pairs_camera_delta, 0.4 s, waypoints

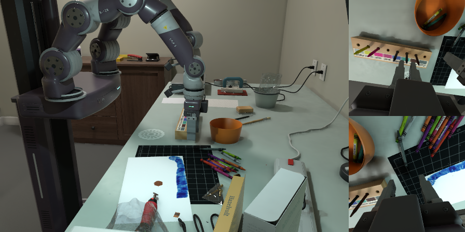R 63 56 951, 0 94 34, -21 33 -92, 60. L 65 -62 1085, 1 94 34, -13 34 -93, 16. Base. Camera 442, -1 -94 -34

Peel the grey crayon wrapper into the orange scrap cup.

R: position x=+4 y=+8 z=+3 rotation rx=-0.2 ry=+2.2 rz=-0.2 grip=-19 | L: position x=+0 y=+0 z=+0 | base forward=+0 left=+0 turn_left=+0.0
